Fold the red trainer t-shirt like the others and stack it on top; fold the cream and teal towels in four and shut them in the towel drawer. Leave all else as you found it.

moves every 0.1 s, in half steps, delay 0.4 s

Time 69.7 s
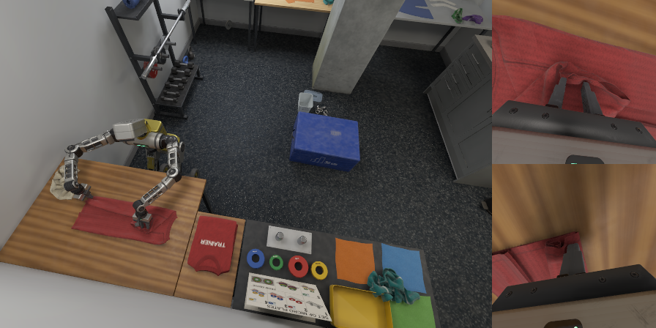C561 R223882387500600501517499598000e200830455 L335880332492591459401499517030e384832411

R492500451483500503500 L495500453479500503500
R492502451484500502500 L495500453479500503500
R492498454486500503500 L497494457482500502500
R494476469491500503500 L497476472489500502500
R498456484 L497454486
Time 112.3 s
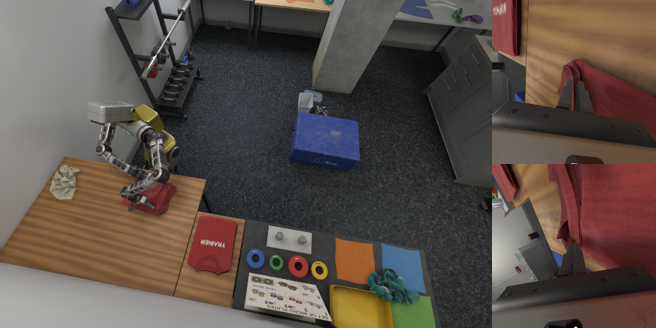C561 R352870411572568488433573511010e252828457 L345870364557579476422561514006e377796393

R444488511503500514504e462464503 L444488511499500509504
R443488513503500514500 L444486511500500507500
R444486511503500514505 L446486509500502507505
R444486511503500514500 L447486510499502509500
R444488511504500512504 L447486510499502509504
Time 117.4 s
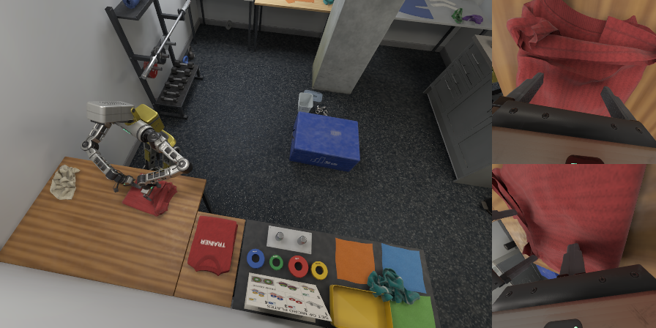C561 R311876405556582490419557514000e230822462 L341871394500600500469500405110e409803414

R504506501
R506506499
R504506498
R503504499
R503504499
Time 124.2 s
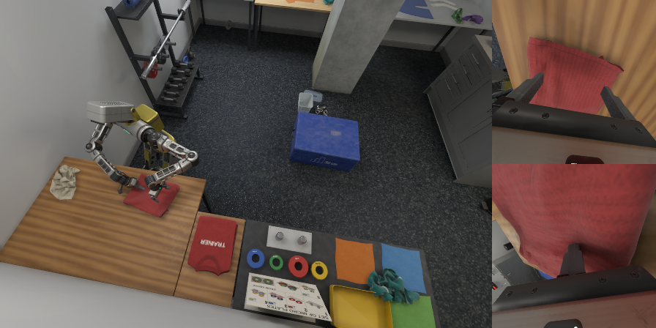C561 R315882404556582490419557514000e235826461 L360854385499600500469500405110e418805427

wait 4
R486474503 L482500502498510499489
R472444505502502501510 L463502504499522497484
R473446508504516501508 L458502501499524497500
R478470514511528502500 L463502497500522500494
R482484517514532504505 L466502497500522500500
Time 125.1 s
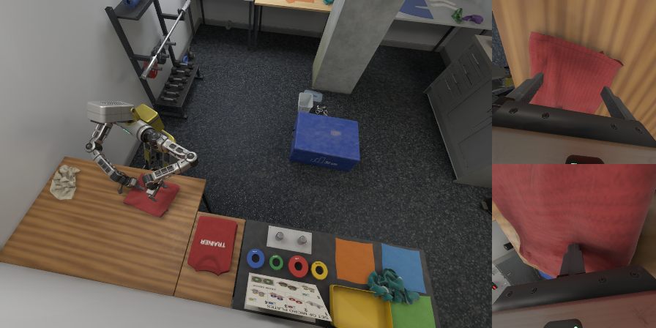C561 R315881405556582490419557514000e233825461 L358853386499600500468500405110e417804425

R483484515514534504511 L466502497500522500495
R481484514512534503500 L466502494500520500500
R482484517512534503505 L466502494500520500494
R482484517514534504500 L465502495500520500500
R482486517514534504506 L466502497502522501495
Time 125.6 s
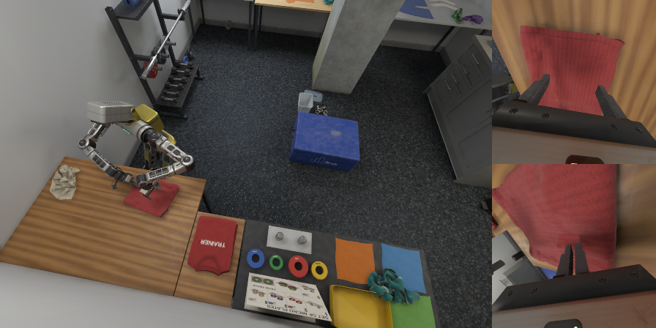C561 R309871408552584486422553534017e225816463 L348853386501600500449500414083e412802417

R482486517514534504500 L467502495501522503500
R481484518514534504505 L466502494499520502494
R481484518514534504500 L465502495500520500500
R482484517514534504506e494488501 L466504497500520500495e471488475
R483484518512534503500e493472503 L467504495500520500500
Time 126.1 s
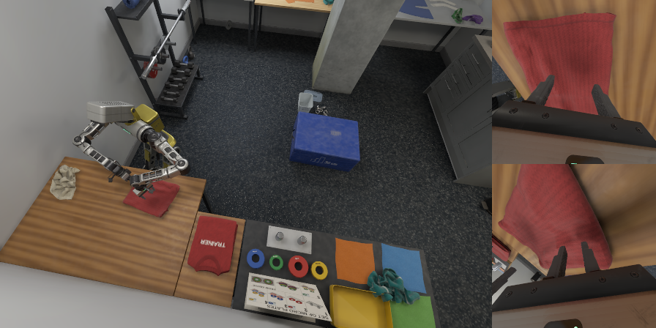C561 R304867412544588481435546560028e222811464 L339854384501600500434501425072e406801411

R482484519512534503505e493466503 L466502494500520500494
R481484518514534504500 L466502497500522500500
R481486518514534504506 L465502495500522500495
R482486519514534504500 L466502494500520500500
R483486518512534503500 L467502495500520500500
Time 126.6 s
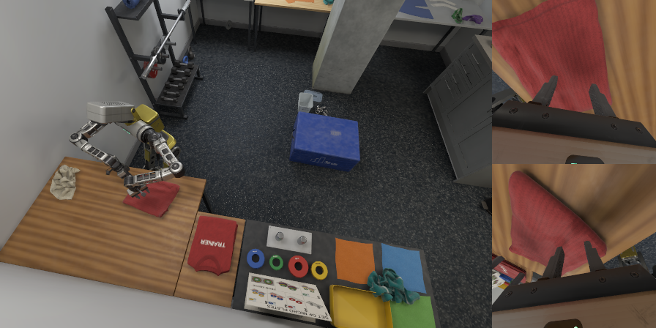C561 R299863417534592479457535583039e219804465 L330854383500600500421500439061e399799404

R493492510509536501500 L473504497500518500500
R505500503506538499500 L478506497502516501500
R511506502504538498500 L481508497502514501500
R511506502502538497500 L481508499502514501500
R509504501503538495500 L481506499502514501500
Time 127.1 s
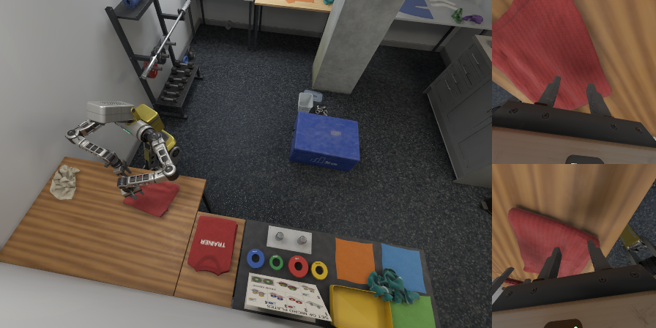C561 R294859422523595481488522597050e218798466 L320855382501600500410501457050e389797398

R509504501503538495500 L481506497502516501500
R509504501502538497500 L481506497500516500500
R509506504502538497500 L482506498500514500500
R509506504502538497500 L482506498503514499500
R509506501503538495500 L481508497503514499500
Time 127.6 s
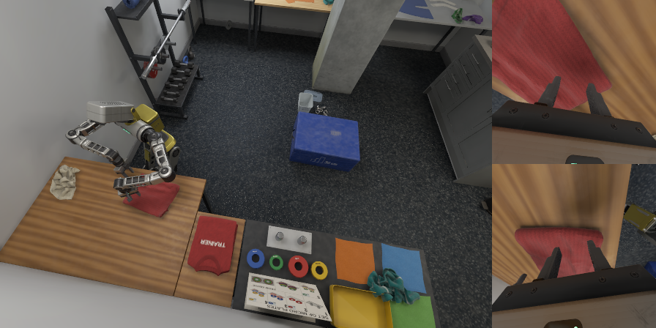C561 R296860422519596477524518595050e221797464 L315857381500600502404501470050e384797395

R509504501503538495500 L479508498502514501500
R508504503502540497500 L481506497502514501500
R508504503504540498500 L481506497502514501500
R509506504505538496500 L481506497500514500500
R509506501503538495500 L481506499500516500500
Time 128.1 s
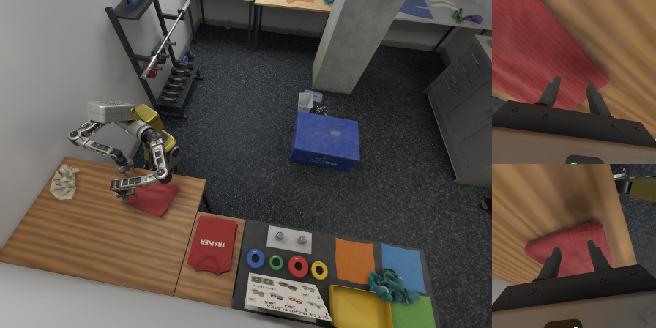C561 R299861423514596474554515583050e224798462 L310859380501600503402501483050e380798393

R509506501502538497500 L481506499503516499500
R508504503502538497500 L481506497503514499500
R509504504502538497500 L481508497502514501500
R509504504502538497500 L481506497502514501500
R509506504503538495500 L482506498502514501500
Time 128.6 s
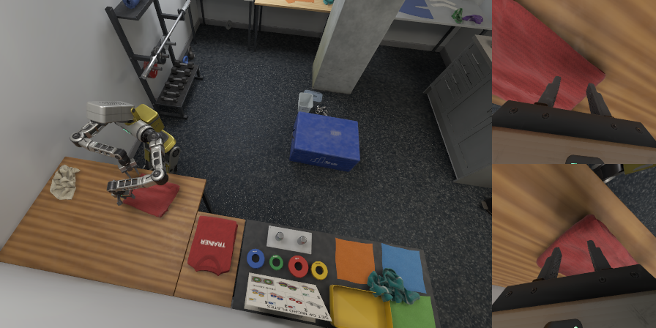C561 R301862424507596473583509555050e230799459 L304861380501600504400501498050e373799391

R508506503503538495500e516500494 L482506498500514500500
R508504503502538497500 L482508498501514498500e479502495
R509504504504538498500e517504492 L481506497503514499500e476494496
R509504504502538497500 L479506498502516501500
R509508504503538495500 L481508499502516501500
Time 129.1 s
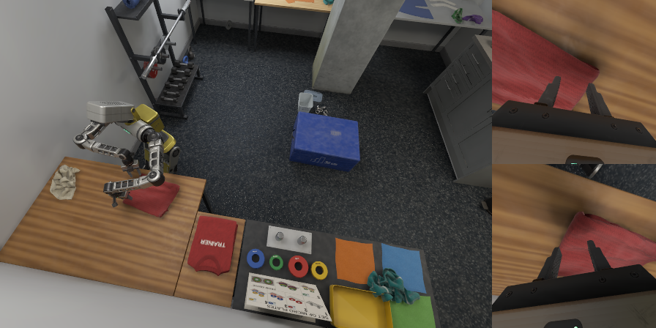C561 R303864425502597474596506526050e233801457 L299862379501600506401501510050e369799390

R509504504503538495500 L482506498502514501500
R509504504504538498500 L481506497502514501500
R508510503502536497500 L483512496501514498500
R506538502502522497500 L489538498
R502560501 L496560499500502500500
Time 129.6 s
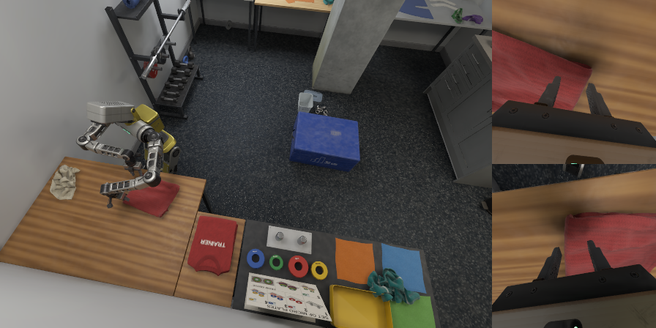C561 R306865425496597477600502490050e238802455 L294864378502600507403501524050e363800389

R500544500 L500546500
R500516500
L500500500
hold
hold
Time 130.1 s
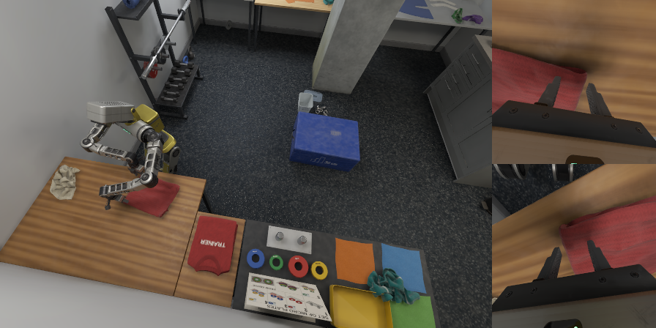C561 R307873426493598481594500466050e242807454 L291872378504600508406501533050e358803388

hold
hold
L500498500
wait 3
R499508502498500499500 L499510502499500497500
R497516505496500495500 L496520502497500493500
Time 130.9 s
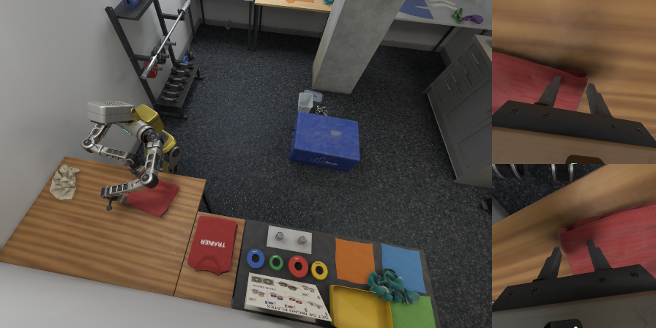C561 R307875426494598481594500467050e242808454 L291874378503600508406500533050e358804388

R497520505497500493500 L495524504497500493500
R497520505497500493500 L495524504497500493500
R497520505497500493500 L498524503497500493500
R496520507497500493500 L495522504497500493500
R498512503 L496512502
hold
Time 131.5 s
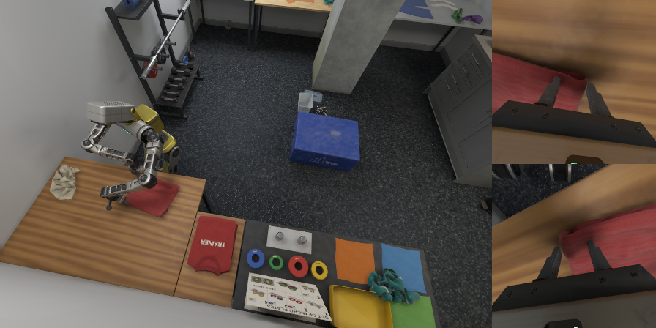C561 R307878427497598479594496467050e240810455 L290878379507600507406505533050e355805388

hold
hold
hold
R500502500 L500504500
R500504500 L500508500
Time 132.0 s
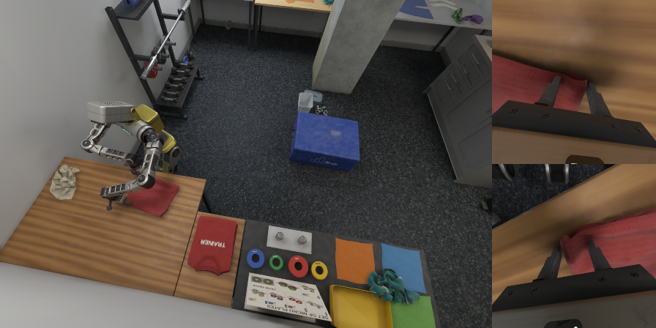C561 R306881428500597477594492467050e237812456 L289881379511599505406509533050e352807388

R501506498 L502510501
R499506497 L502510501
R498506499 L502508501
R500506500 L500508500
L500508500
R500504500
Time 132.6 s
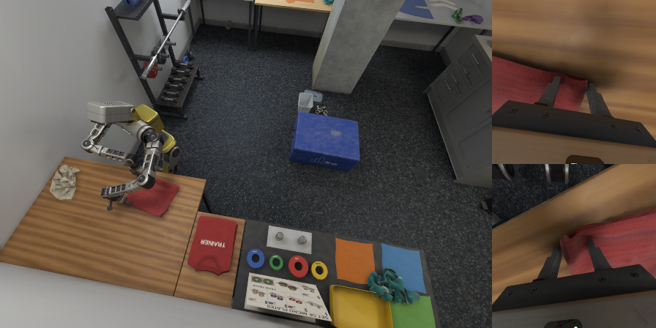C561 R306882428500597477594492467050e238813456 L290883379511599505406509533050e352808388

R498504499
R499504497 L502506501
L502508501
R500506500
hold
R498506499500500500496 L503508499500500500496
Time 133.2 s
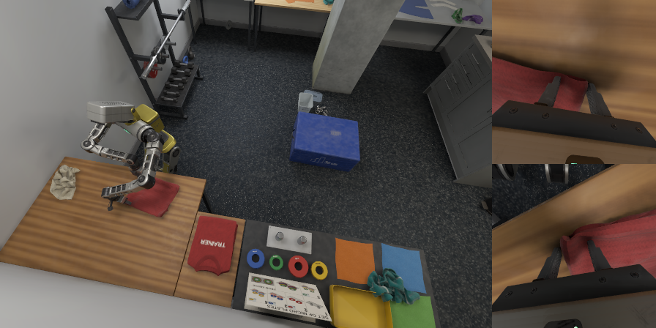C561 R306883428501597477594492467050e238813456 L289884379511599505406509533050e351808388

R501506498
R501506498502502501496 L503506499502500501490
L503506499
R499506497502500501495 L503508499502500501497
R501506498 L503508499
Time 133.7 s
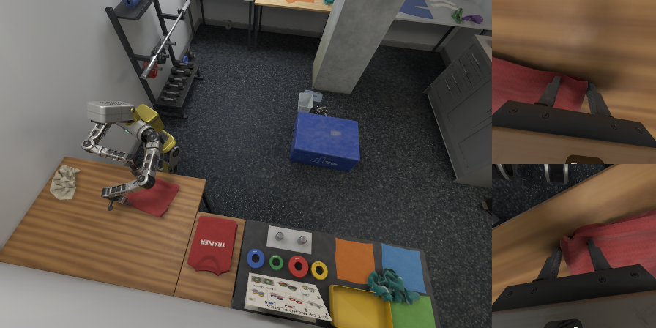C561 R307883427501597477594491467046e238813456 L290884379511599505406509533050e351808388

R501506498501500503495 L503508499500500500496
R501506498 L504506498
R501506498501500503496 L504506498501500503495
L504508498
R501506498502500501495 L503508499502500501495
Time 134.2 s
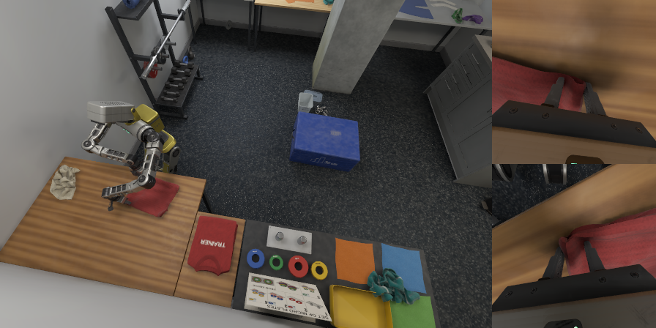C561 R307883427502597477594491467038e238814456 L290884379512599505406509533038e352808388

L504508498
R501508498502500501495 L503510499500500500496
L506510499
R500506500501500503495 L503508499499500502495
R503506499 L504508498
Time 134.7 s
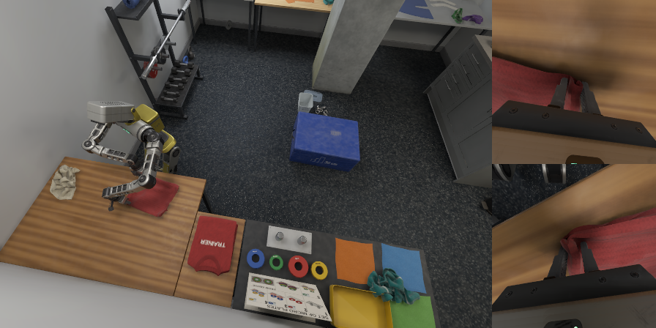C561 R308883427501597477594491467026e239814456 L291883379511599505406509533025e353808388

R501508498502500501495 L503510499502500501494
R502508501 L503510499
R500508500500500500495 L504510498500500500495
R503508499 L506508499
R503508499502500501496 L506508499500500500496
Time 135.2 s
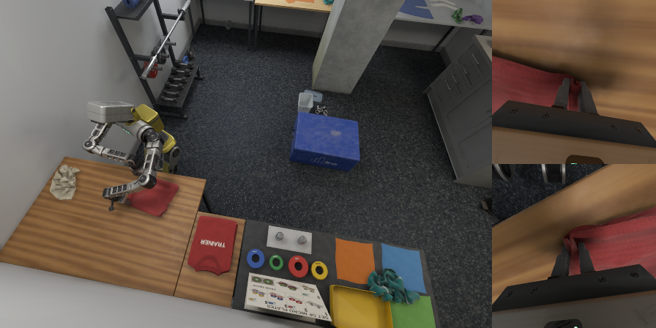C561 R309883426501597477594491467017e240813456 L292883378511599505406509533018e353808388

R503506499
R503506499502500501495 L507510497500500500495
R504506498500500500495 L507510497500500500495
R506506499 L507508497
L507510497
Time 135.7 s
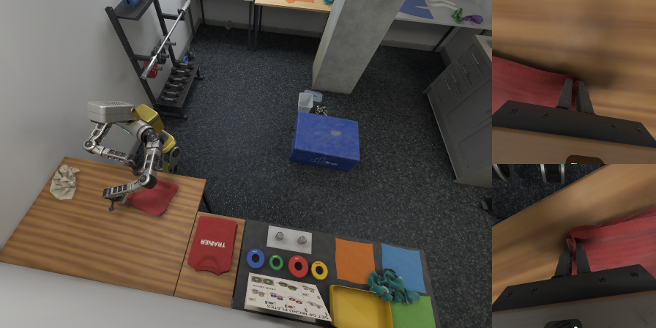C561 R309883426501597477594491467009e241814456 L292883378511599505406509533010e354808388

R503508499
hold
hold
L504508498
hold
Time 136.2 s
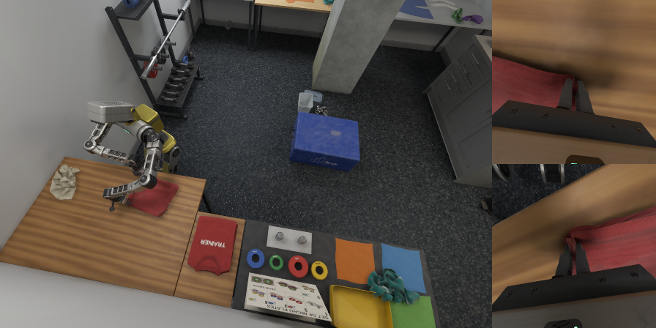C561 R310883426501597477594491466008e241814455 L293883378511599505406509533009e355808388

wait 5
R502504501 L504506498
R502494501e502490501 L504496498e502488501
R503478499e502472501 L504478498e501470498
R503460499e501458498 L501460498e502458501
R502448501e498454499 L500448500e503456499
R500452500e498458499 L500452500e503460502
R498460499e500462500 L500460500e500462500
R500466500e500464500 L500468500e500464500
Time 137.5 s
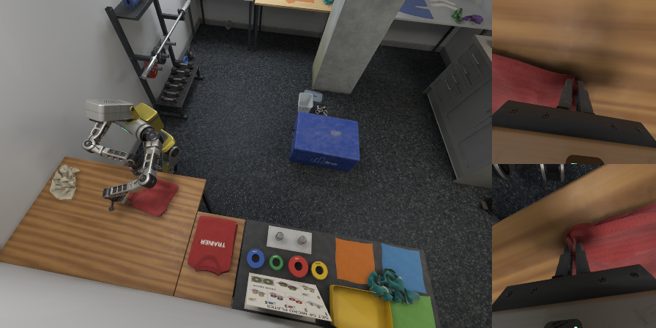C561 R310878426501597477594491467008e241808455 L293879378511599505406509533009e355803388

R500468500e500466500 L500468500e500464500
R499470502e500468500 L500468500e500466500
R500478500e502472501 L500476500e499472502
R500490500 Le497484501
hold
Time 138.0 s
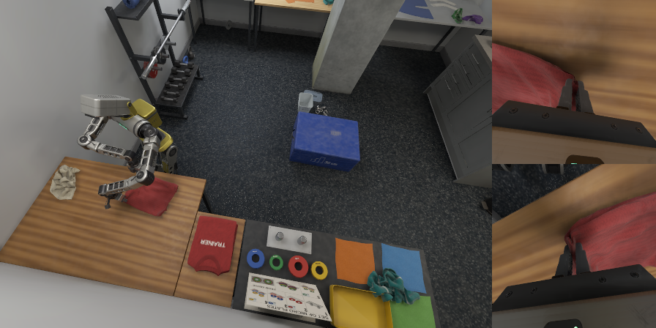C561 R310866426501597477594491467008e241798455 L293867378511599505406509533009e355792388

hold
hold
hold
hold
L498500499
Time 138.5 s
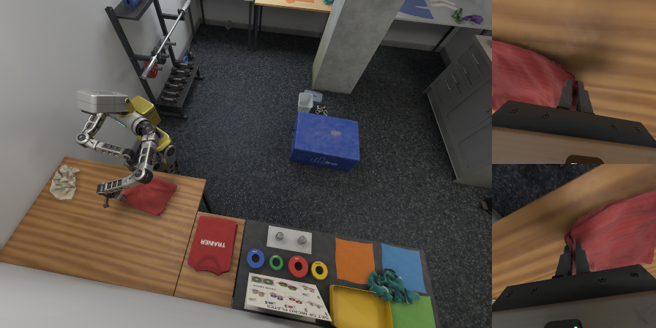C561 R310864426501597477594491467008e241794455 L293865378511599505406509533009e355788388

R498500496 L498500496 B499500500
R494500494 L494500494 B497500500
R494500491 L494500491 B494500500
R492500490 L491498489 B492500500
R490500486 L490498486 B491500500
R488498482 L488500482 B489500500
R487498479 L485500480 B488500500
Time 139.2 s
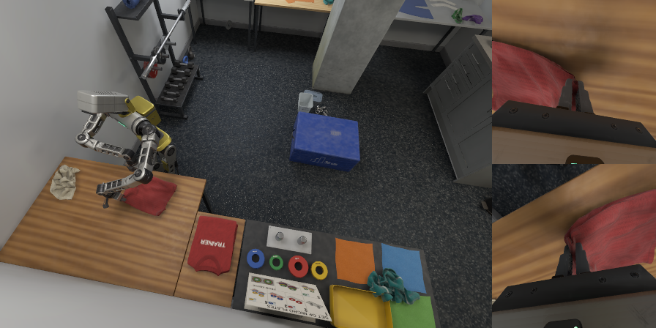C561 R310864426501597477594491466008e241794456 L293865378511599505406509533009e354788389

R486500478 L486500478 B487500500
R482500476 L484500477 B486500500
R481500475 L482500476 B485500499
R482500476 L481498475 B484500499
R481500475 L482500473 B484500500
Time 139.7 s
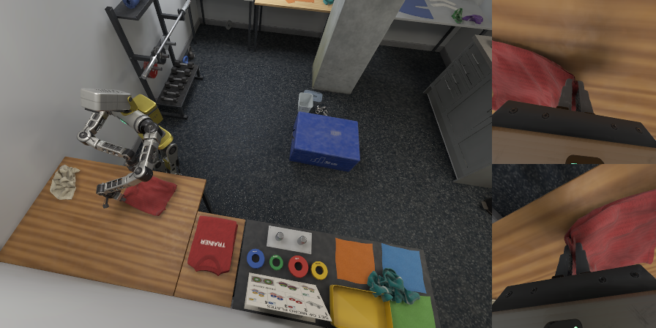C561 R310863426501597477594491467008e243794462 L293864378511599505406509533009e353789394

R482500473 L482500473 B484500500
R483500474 L482500473 B484500500
R483500474 L483498474 B485500500
R484500477 L484498477 B486500500
R484500477 L484500477 B487500499
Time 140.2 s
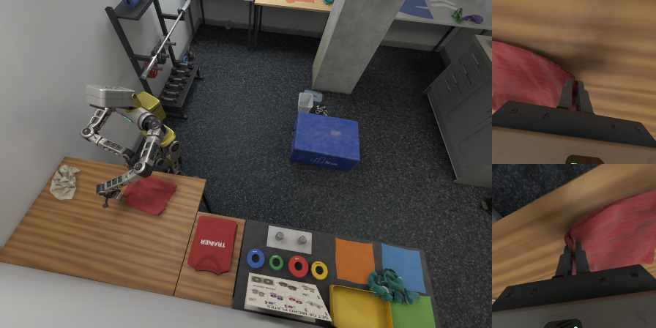C561 R310863426501597477594491466008e246793470 L293865378511599505406509533009e351790402

R485500480 L485502480 B487500499
R488498482 L488500482 B489500500
R490498486 L491500484 B491500500
R493500488 L492500487 B493500500
R494502491 L491500492 B494500500
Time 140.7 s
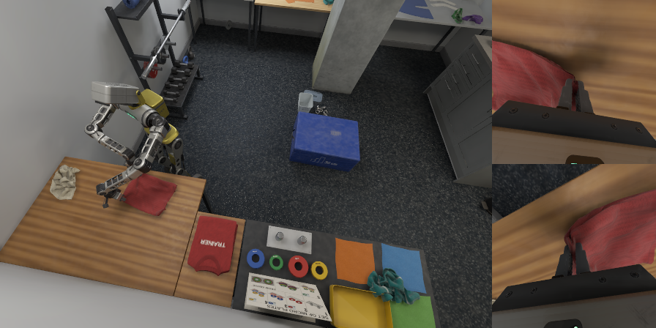C561 R309864426501597477594492466008e250794476 L293864378511599505406509533009e347792410

R496500495 L494498494 B496500500
L498500496
hold
hold
R500500500
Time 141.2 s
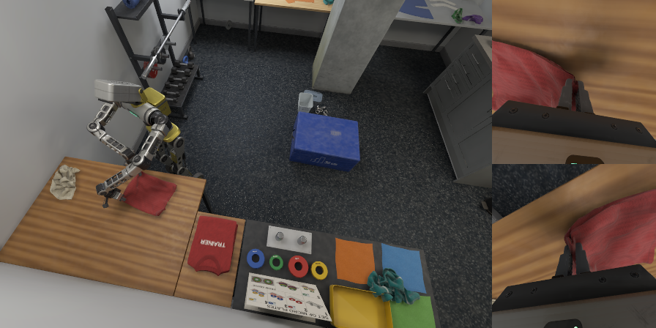C561 R310863426501597477594491466008e252794479 L293864378511599505406509533009e345793415

hold
hold
R502476501 L502476501
R503454502 L504452501
R503444502503500499500 L504440501503500499500
R504444501 L503442502
